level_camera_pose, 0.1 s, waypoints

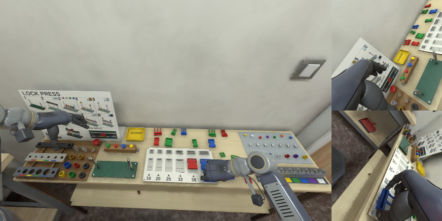R 193 641 234, 0 99 17, -100 -1 4, 32, tips 15 15 124, 16 77 126, 6 45 63, -10 42 56, -22 42 51. L -348 437 311, 0 100 0, -54 0 -84, 96, tips 15 12 123, 21 -106 124, 4 -106 125, -13 -107 122, -28 -104 102. Base. Camera 1481, 0 70 71, 100 0 0
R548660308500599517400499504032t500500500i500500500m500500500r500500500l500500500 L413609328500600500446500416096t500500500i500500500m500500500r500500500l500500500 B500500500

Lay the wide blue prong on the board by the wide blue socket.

R548664309500599517400499504017t502516498i501485498m500499501l501499501
